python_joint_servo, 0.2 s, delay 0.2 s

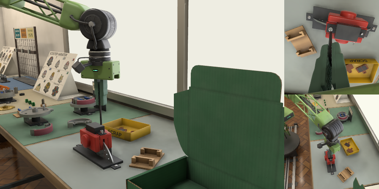R joints 5 46 64 -1 71 -76, 1032 -85 171, -1 -1 -100, -95 31 1, 4. Torso joints 538. Base. Camera 1286 -922 395, -15 97 -21, 99 15 -2
arm.servo_j([0.084, 0.804, 1.109, -0.016, 1.237, -1.332])
arm.gripper.move(0.004)
torso.move(0.538)
base.move(0.000, 0.000, 0.000)

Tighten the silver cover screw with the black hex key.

arm.servo_j([0.084, 0.800, 1.120, -0.018, 1.228, -1.551])
arm.gripper.move(0.000)
